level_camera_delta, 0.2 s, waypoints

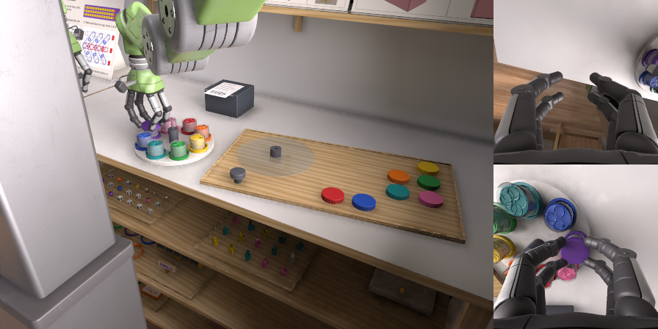R -255 424 916, 0 100 0, -88 0 47, 25, tips 19 -21 145, 18 21 145, -18 20 145, -18 -21 145. L -463 342 950, 0 100 0, 96 0 -29, 40, tips 18 28 147, 18 -28 147, -18 -28 146, -18 28 147. Base. Camera 1277, 0 52 86, 100 -1 0

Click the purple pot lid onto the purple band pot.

R500503500500501500485t499525488i502462479m502465482r502537480 L500500500500501500501t500500500i500500500m500500500r500501500 B500500500
